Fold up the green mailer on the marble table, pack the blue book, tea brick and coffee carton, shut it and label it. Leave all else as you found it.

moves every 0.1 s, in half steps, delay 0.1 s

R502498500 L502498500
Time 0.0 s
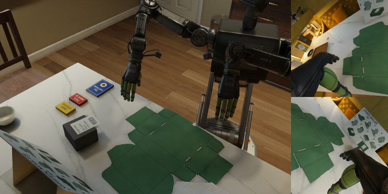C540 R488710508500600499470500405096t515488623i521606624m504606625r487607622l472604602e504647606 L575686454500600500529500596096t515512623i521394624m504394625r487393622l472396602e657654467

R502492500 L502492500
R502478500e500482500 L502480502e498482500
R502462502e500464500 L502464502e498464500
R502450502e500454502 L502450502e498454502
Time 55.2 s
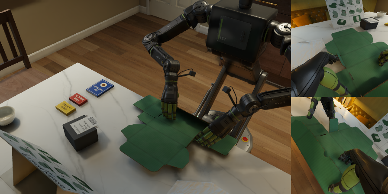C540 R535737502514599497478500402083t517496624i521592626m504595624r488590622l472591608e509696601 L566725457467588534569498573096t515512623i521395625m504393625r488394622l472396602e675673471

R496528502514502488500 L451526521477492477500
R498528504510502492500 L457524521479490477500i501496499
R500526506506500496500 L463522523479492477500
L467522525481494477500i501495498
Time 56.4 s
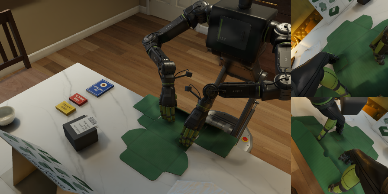C540 R535737501523597506478511403083t517496624i521592626m504595624r488590621l472591608e509694596 L552737464502600501565498576096t515512623i521393624m503394625r488394622l472396602e642675473

L493496482506508496500m502499500
L487488466508512494500t500498501i500503501m502500501r500502500l500502501
L485480456508514492500m502501501
L489474454510514492500t500498501m500502501
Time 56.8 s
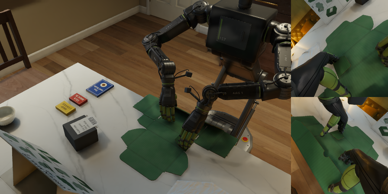C540 R535737501523597506478511403083t517496624i521592626m505595624r488590621l472591608e509694596 L550735459505600505570493571096t515511623i521395625m505395625r488395622l472397603e641674473

L501470454514508492500m499501499
L517468457518504489500m499500499
L517476470514502490500
L508490488
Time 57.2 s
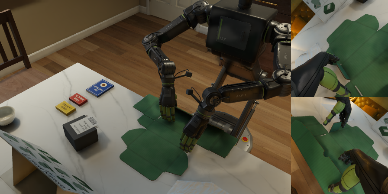C540 R535737501523597506478511403083t517496624i521592626m505595624r488590621l472591608e509694596 L551729450513598515573480566096t515510624i521396625m504396625r488396622l472398603e638670473

hold
hold
hold
hold
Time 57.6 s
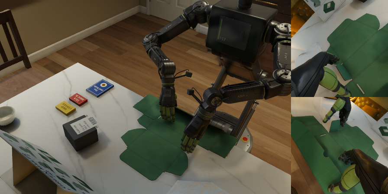C540 R535737501523597506478511403083t517495624i521592626m505595624r488590621l472591608e509694596 L552728450513598516573479565096t515510624i521396625m504396625r488396622l472398603e638669473

hold
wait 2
L508498512
L513496522500500502500
L513496520e522492493
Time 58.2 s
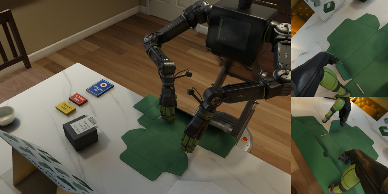C540 R535737501523597506479511403083t517495624i521592626m505595624r488590621l472591608e509694596 L553728451513598516573479565096t515510624i521396625m504396625r488396622l472398603e639669473

L514492514498500502500
L515482518496500506500
L519474525494500508500
L523474529492500510500m500501501
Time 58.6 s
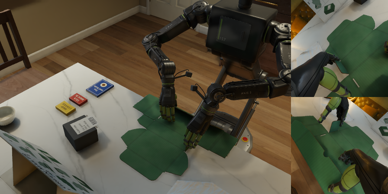C540 R535737501523597506479511403083t517495624i521592626m505595624r488590621l472591608e509694596 L556726455511598514573483566096t515510624i521396625m504395625r488396622l472398603e644667471

L525478533492500510500
L527486535492498510500m500501500
L527492535490496512500
L525498535490494512500
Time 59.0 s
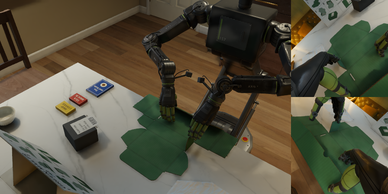C540 R535737501523597506478511403083t517495624i521592626m505595624r488590621l472591608e509694596 L561722462503600508574493567096t515510624i521396625m504396626r488396622l472398603e654667469

L523504537490492512500
L523510539488486512500e520512501
L521516539488482512500
L513518538488478512500
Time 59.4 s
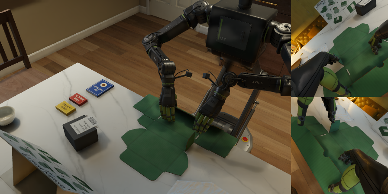C540 R535737501523597506478511403083t517495624i521592626m505595624r488590621l472591608e509694596 L566723470493600498569506572096t515510624i521396625m504397625r488396622l472398603e660669469

L509520536488474512500
L505514522492482508500
hold
L498500500
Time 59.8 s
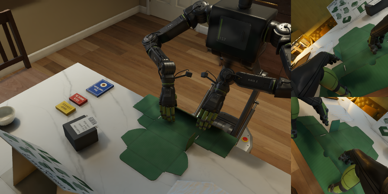C540 R535737501523597506478511403083t517495624i521592626m505595624r488590621l472591608e509694596 L568727476487598488555518581096t515510624i521396625m504397625r488396622l472398603e658675470

hold
L500492500
L500462498
L498432494502502498500e500460492
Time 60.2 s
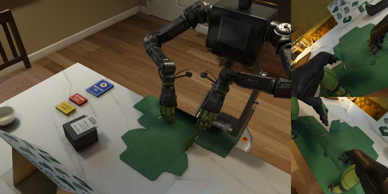C540 R535737501523597506478511403083t517495624i521592626m505595624r488590621l472591608e509694596 L568726476487598488555518581096t515510624i521396625m504397625r488396622l472398603e658675470

L487440478506506492500e496456492
L473466457512512486500e490466496
L462488441519514483500e482474497
L456500431521516481500e468482501
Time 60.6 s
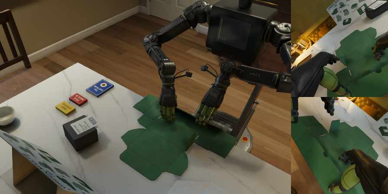C540 R535737501523597506478511403083t517495624i521592626m505595624r488590621l472591608e509694596 L566715472492599493560511579096t515510624i521396625m504397625r488396622l472398603e657667469

L454504427521518481500e460482503
L454506431519518483500
L460512441516516486500
L467518451514512488500
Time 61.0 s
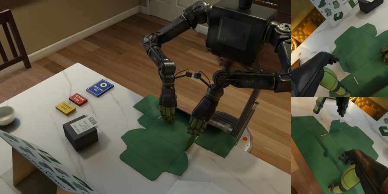C540 R535737501523597506478511403083t517495624i521592626m505595624r488590621l472591608e509695596 L557715457506599509570489571096t515510624i521396625m504397625r488396622l472398603e647664470

L479532465508508490500
L487542482504504494500
L494550494
L498548500
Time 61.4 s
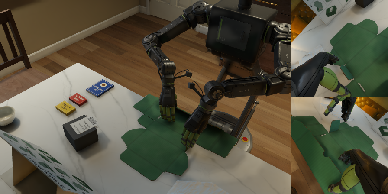C540 R535737501523597506478511403083t517495624i521592626m505595624r488590621l472591608e509694596 L552721450514598517573479565096t515510624i521396625m504397625r488396622l472398603e638666472

L500530500
L500510500
hold
L500500500
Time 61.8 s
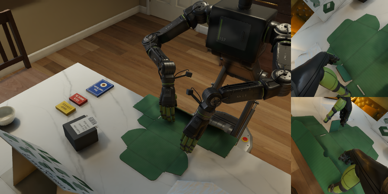C540 R535737501523597506478511403083t517495624i521592626m505595624r488590621l472591608e509694596 L551728449514598517573479565096t515510624i521396625m504397625r488396622l472398603e637670473

L502500500
L508500508
L514498516500500502500
L514498516
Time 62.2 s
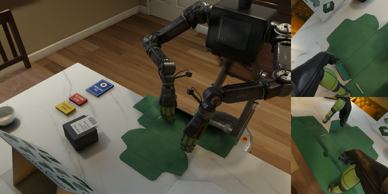C540 R535737501523597506478511403083t517495624i521592626m505595624r488590621l472591608e509694596 L552728451514598516573479565096t515510624i521396625m504397625r488396622l472398603e638670473

L508500510
L504500504
hold
hold
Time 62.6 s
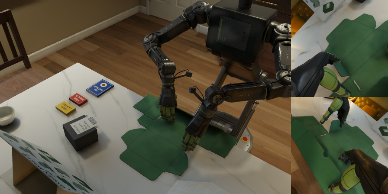C540 R535737501523597506478511403083t517495624i521592626m505595624r488590621l472591608e509694596 L554728453513598516573480565096t515510624i521396625m504397625r488396622l472398603e641670472

hold
L496498502
hold
L498498504
L500498504
L504498506
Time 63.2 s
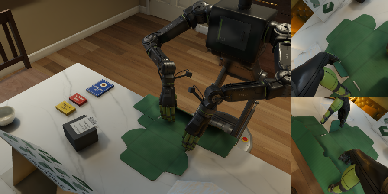C540 R535737501523597506478511403083t517495624i521592626m505595624r488590621l472591608e509694596 L553728453513598516573479565096t515510624i521396625m504396625r488396622l472398603e640670472

L506500508
L504500506
hold
Lm501504501
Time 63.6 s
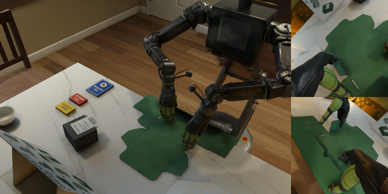C540 R535737501523597506478511403083t517495624i521592626m505595624r488590621l472591608e509694596 L554728454513598516573480565096t515510624i521396625m504393624r488396622l472398603e641670472

Lm501505501
hold
Lm501506502
L502498504m501507502e502490498
L510488512498502504500e516490494
L515478522494502506500m500508501e530488491
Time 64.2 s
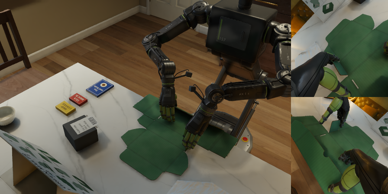C540 R535737501523597506478511403083t517495624i521592626m505595624r488590621l472591608e509694596 L554728455512598516573480565096t515510624i521396625m504393625r488396622l472398603e641669472

L521476527494500508500m500510501e534494491
L523480531494500508500e540494491
L523482533492498510500m501511501e536496493
Rt499511501m499500501 L525486535492498510500m501512501e534502495
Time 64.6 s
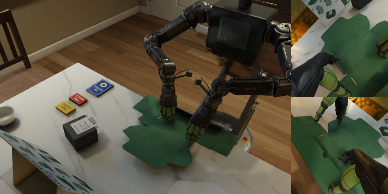C540 R535737501523597506479511403084t516494624i521592626m505594624r488589621l472591608e509694596 L558723460506599510574489566096t515510624i521396625m503392625r488396622l472398603e649667470

L525492537494498510500e538500495
L525498539494496510500m501513501e534504497
L525504539492492510500
L523512539490490510500m502513501
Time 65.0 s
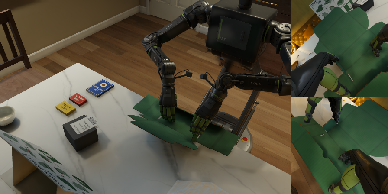C540 R535737501523597506479511403084t516495624i521592626m506595624r489590621l472591608e509694596 L563721466498600502573500569096t515510624i521396625m503394625r488396622l472398603e657668469

L521518541490486510500m502513501
L519522541492482510500m501513502
L517528539492478508500
L513532534494478506500
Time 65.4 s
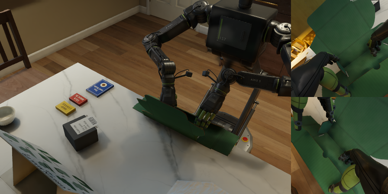C540 R535737502523597506479511403083t516495624i521592626m506595624r489590621l472591608e509694596 L566723474488599491563514576096t515510624i521396625m505396624r488396622l472398603e660672470

L507528522498486502500
hold
L502516500506498494500
Lm499504502
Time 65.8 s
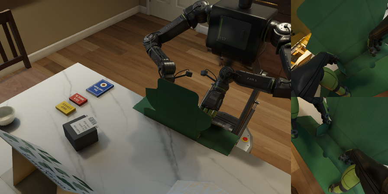C540 R535737502523597506479511403083t516496624i521592626m506595624r488590621l472591608e509694596 L568725478486598485556520580095t515510624i521396625m505404625r488396622l472398603e657677471

L498514498m499500502
Lm499497502
Lm499495501
Lm499493501
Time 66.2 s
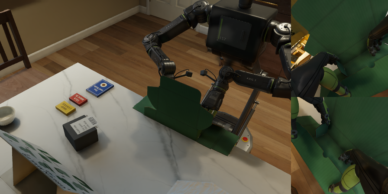C540 R535737502523597506479511403083t516496624i521592626m506596624r488591621l472591608e509694596 L568725478486598486556520580093t515510624i521396625m504406626r488396622l472398603e657677471

L500516496m499492501
Lm500493501
Lm500496501
Rt499509501
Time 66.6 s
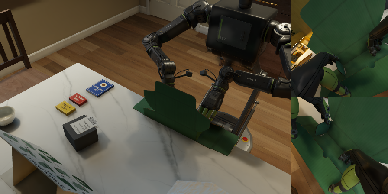C540 R535737502523597506479511403083t516496624i521592626m506596624r488590621l472591608e509694596 L568725478486598485556520580096t515510624i521396625m503391625r488396622l472398603e657677471

Lm500506501
Lm501509502
Lm501512502
Rt499510501 Lm501514502
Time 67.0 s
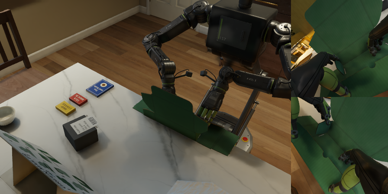C540 R535737502523597506479511403083t516495624i521592626m506595624r488590621l472591608e509694596 L568725477486598485556520580096t515510624i521396625m504387624r488396622l472398603e657677471

L502516502m500515502
L504522504m500515502
L504526506m500515503
L506528506m500514503
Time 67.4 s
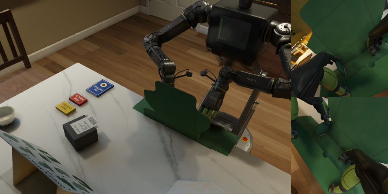C540 R535737502523597506479511403083t516496624i521592626m506595624r488590621l472591608e509694596 L568725478486598485556521580096t515510624i521396625m504394624r488396622l472398603e657677471

L506528506
L506526504
L508528506m500508503
L508530504
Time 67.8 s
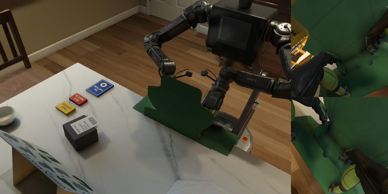C540 R535737502523597506479511403083t516496624i521592626m506596624r488590621l472591608e509694596 L569726479485598484556522580096t515510624i521396625m504396624r488396622l472398603e657678471

L506530504
L504530502
L502532500
Lm501514503
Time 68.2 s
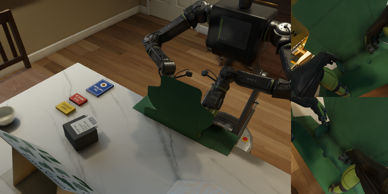C540 R535737502523597506479511403083t516496624i521592626m506596624r488591621l472591608e509694596 L569726480485597483556523580096t515510624i521396625m504394625r488396622l472398603e657679471

hold
Lm501514503
Lm501515503
hold
Lm500516503
L504532500
L506532502
Lm500517503
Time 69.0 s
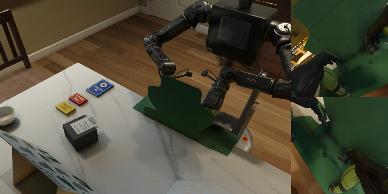C540 R535737502523597506479511403083t516496624i521592626m506596624r488591621l472591608e509694596 L569726480484597482555524580096t515510624i521396625m504394625r488396622l472398603e657679471

L508534504
Lm500519503
hold
L506532502m500521503
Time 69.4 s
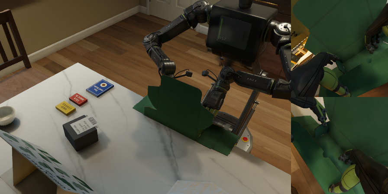C540 R535737502523597506479511403083t516496624i521592626m506596624r488591621l472591608e509694596 L570727480484597482556524580096t515510624i521396625m504392625r488396622l472398603e658679471

Lm500522503
Lm500523503
Lm500524503
Rt499509501 Lm500525503
Lm500526502
hold
R500510508 Lm499527502
R502478514 L506534502m499528502
R500446516 Lm499528502
R492428516498504498500t499500500i500502500m500499500r500504500l500504499 Lm500528502
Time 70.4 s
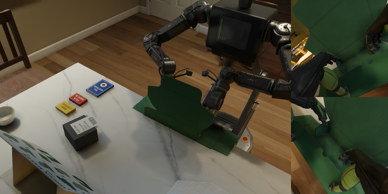C540 R536735503523597508479513403079t516500624i521592626m504595625r488590622l472591608e508693597 L569727480484597482556524580096t515510624i521396625m504393624r488396622l472398603e658679471

R475432519494508494500t499500500i500489500m500488500r500488500l500491501e479470529 Lm500528502
R457442525492512488500i500489500r500488500l500491501
R435452528488516484500m500488500 Lm500529502
R419458530485522480500t500504500i500502500m499500500r500499500l500499500
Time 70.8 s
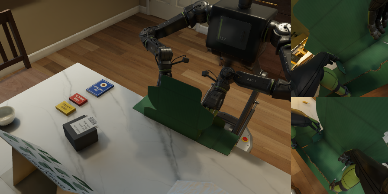C540 R530720508528596502474510404069t515501624i521584626m504586625r488582622l472585609e504687603 L569727480484597482556524579096t515511623i521396625m504394624r488396622l472398603e658679471

R409466529483524479500t500516500i500498500m500499500r500501500l500499500 Lm500530502
R409472525485522480500t500510500i500496500m500496500r500499500l500497500
R414492511488518484500t500510500i500496500m500495500
R418520492492512490500i500497500m500496500 Lt501498501
